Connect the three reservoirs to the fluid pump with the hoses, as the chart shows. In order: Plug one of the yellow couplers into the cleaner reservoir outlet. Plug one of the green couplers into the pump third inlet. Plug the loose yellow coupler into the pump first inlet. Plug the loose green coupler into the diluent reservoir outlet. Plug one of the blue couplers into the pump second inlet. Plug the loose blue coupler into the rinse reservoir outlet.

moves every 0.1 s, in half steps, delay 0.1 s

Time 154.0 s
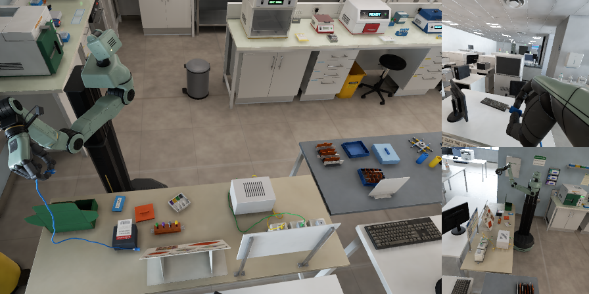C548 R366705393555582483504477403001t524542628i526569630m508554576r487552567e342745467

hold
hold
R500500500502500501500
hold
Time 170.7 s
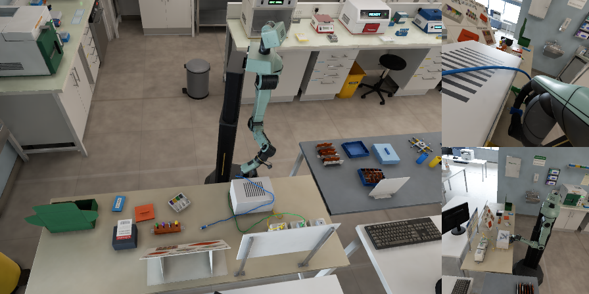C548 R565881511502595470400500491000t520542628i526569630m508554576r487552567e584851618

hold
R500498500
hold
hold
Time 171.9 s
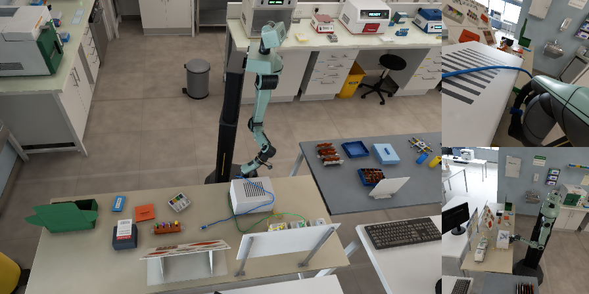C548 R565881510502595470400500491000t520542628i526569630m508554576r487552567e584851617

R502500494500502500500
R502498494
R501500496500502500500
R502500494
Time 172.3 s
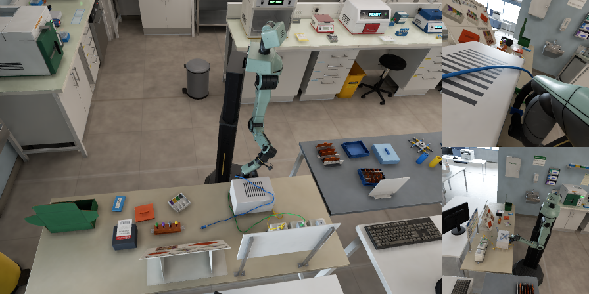C548 R565881509502595470400500492000t520542628i526569630m508554576r487552567e584851615

R502500494
hold
hold
R504500495500502500500
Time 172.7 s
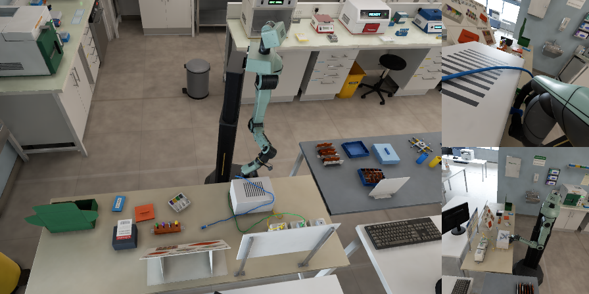C548 R565881509502595470400500493000t520543628i526569630m508554576r487552567e584851615

R506500495498504499500
R506500495
R506500492500502500500
R507500487500506500500
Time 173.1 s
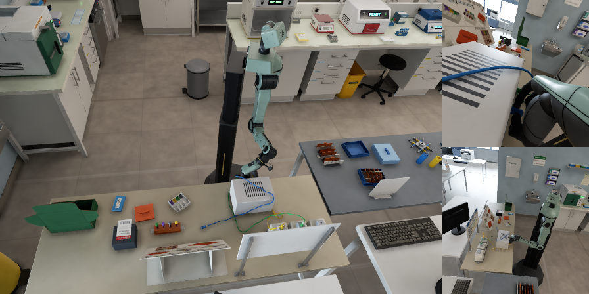C548 R566881509502595469400500495000t520543628i526569630m508554576r487552567e584851614

R507498483500506500500
R508500481502506501500
R510500480500506500500
R509500477500504500500
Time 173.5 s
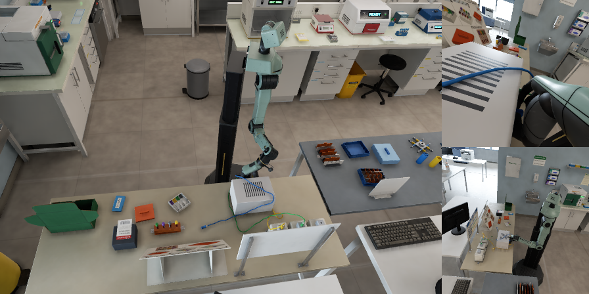C548 R566881508500595469400500500000t519543628i526570630m508554576r487552567e584851611

R508500479500504500500
R508500479500502500500
R507500480
hold
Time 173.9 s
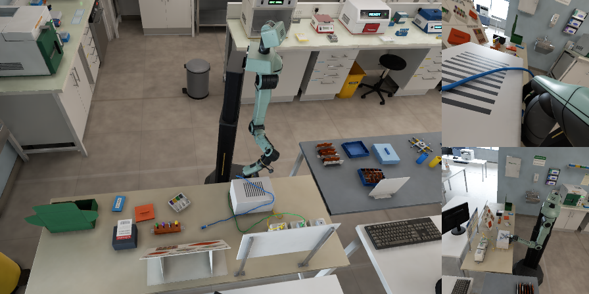C548 R567881507499595469400500504000t518544627i526570630m508554576r487552567e585851608

hold
R501500491500484500500t504509496i501490495
R496500499500472500500t501500500i500499500
R497500500500480500500t500499500i500501500
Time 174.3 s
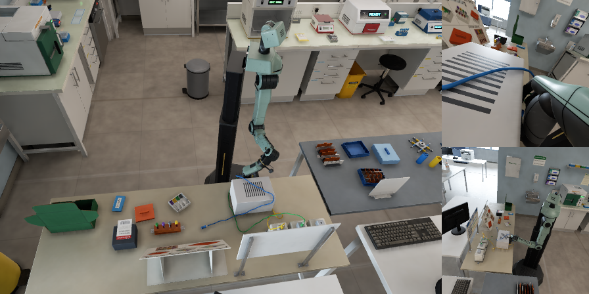C548 R567881507500595469400500500000t518543628i526570630m508554576r487552567e585851610

hold
Rt499500499
Ri500501500
Rt500496499i500505499m500500501r500500501
Rt502492502i499508500m500499506r500498505
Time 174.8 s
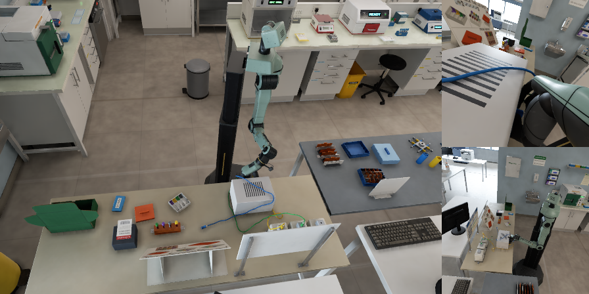C548 R566881507503595469400500491004t518541628i526572630m508554576r487552567e584851614

Rt504492501i498507500m500499507r500498506
Rt503496501i497503501m500500507r500499506
R500494503502500501500t502501500i498499500m500500507r500499506
R504474508499496504500m500499506r500499506
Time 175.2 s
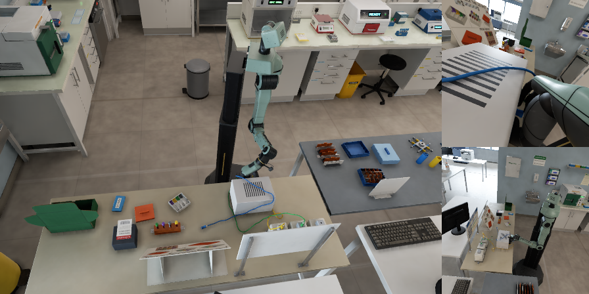C548 R566881507503595469400500491015t521533629i524580630m508553583r487550573e584851614

R509448514500492507500m500499505r500498505
R512424521499488512500
R512406518499484514500
R503400502501480516500
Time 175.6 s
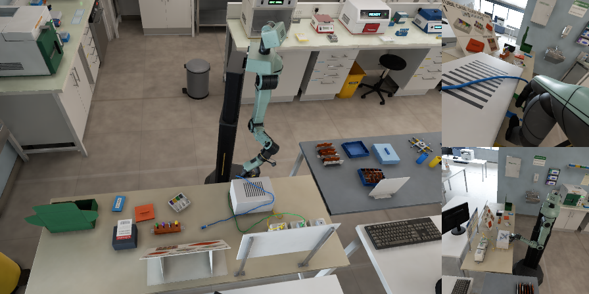C548 R568870510499595469401494486011t522535629i523578630m508552589r487548579e584851615

R492404480506476516500
R477418456509472514500
R466436441509470511500
R455456433510468510500
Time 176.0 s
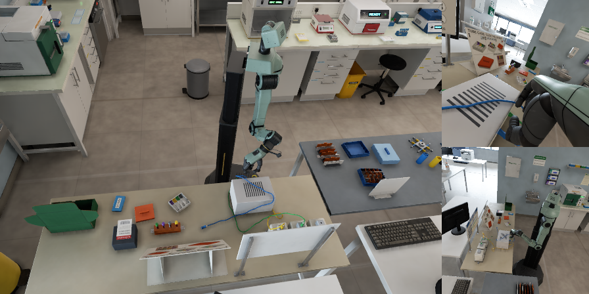C548 R566849506494596472407484467011t522535629i523578630m508553589r487548580e585851605

R449474431511466508500
R444488430513466507500
R442498431513466507500
R440504432511466508500
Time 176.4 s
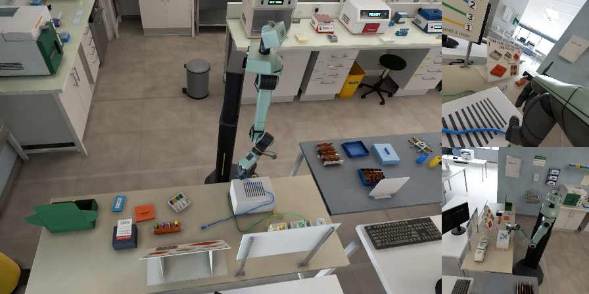C548 R555843492494598480419484443011t522535629i523578630m508553589r487548580e584849588

R442508433511466508500
R444510435511464508500
R442512436511466508500
R444516437509466509500
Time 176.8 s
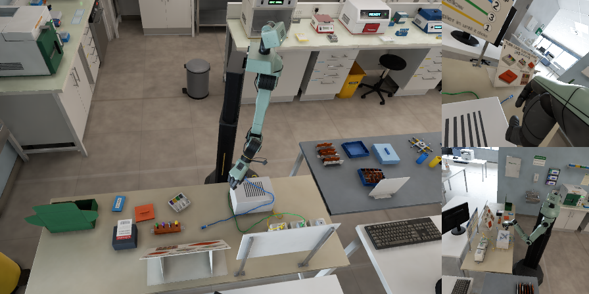C548 R542844477493599489439487422011t522535629i523578630m508553589r487548580e577845575

R446518439509466509500
R446520441509466511500
R447522444508466513500
R450524447508466513500
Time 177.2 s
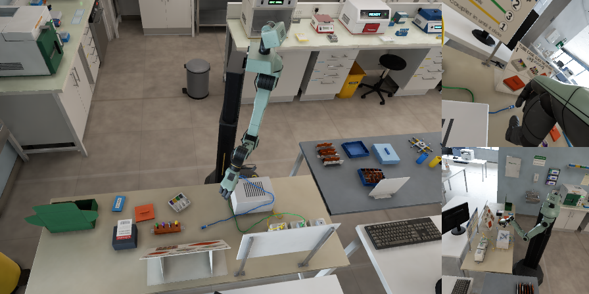C548 R529848464488599495462491408011t522535629i523578630m508553589r487548580e568839564

R451524448506466512500
R451526448505466514500
R453528449505466514500
R454530452504466515500
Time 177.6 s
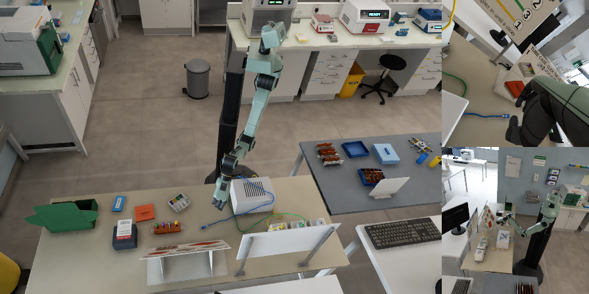C548 R517853452479598498489495401011t522535629i523578630m508553589r487548580e560833555

R454532452502466514500
R454534454501466513500
R457538457499468514500
R466542465499474512500
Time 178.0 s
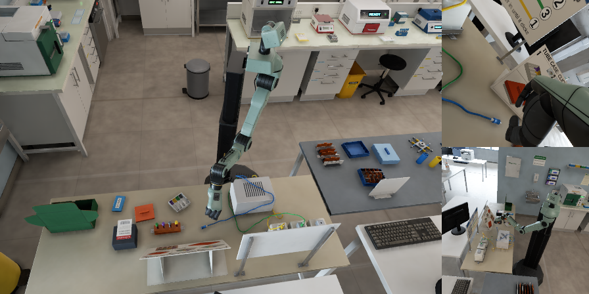C548 R506859441469595494515499401011t522535629i523578630m508553589r487548580e552824548

R478544476499482509500
R491540489498490503500
R501532498
R503518502
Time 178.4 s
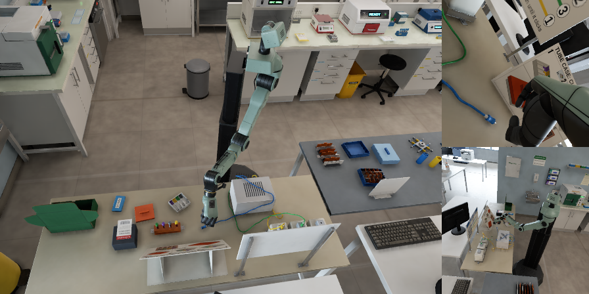C548 R499867435464593490530501405011t522535629i523578630m508553589r487548580e548819544

hold
R502502501
hold
hold
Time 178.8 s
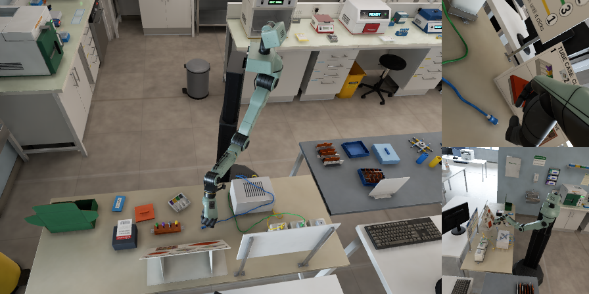C548 R500870436464593489530500405011t522535629i523578630m508553589r487548580e548819544

hold
R500508500e500506500
R500522500e500522500
R500536500e500538500
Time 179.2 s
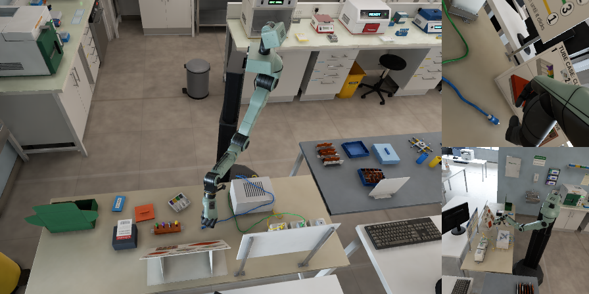C548 R500871436465593489530500405011t522535629i523578630m508553589r487548580e548820544

R500544500e502544501
R500544500e502542501
R500534500e500540500
R500520500e500526500
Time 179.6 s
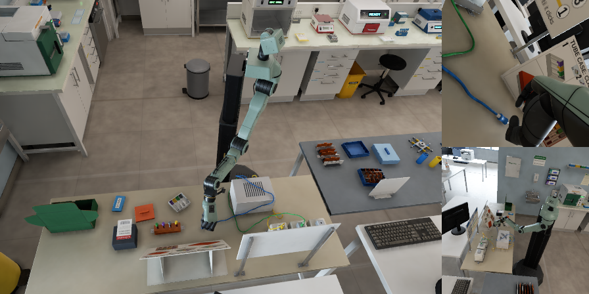C548 R500881436465593489530500405011t522535629i523578630m508553589r487548580e548829544

hold
hold
hold
hold
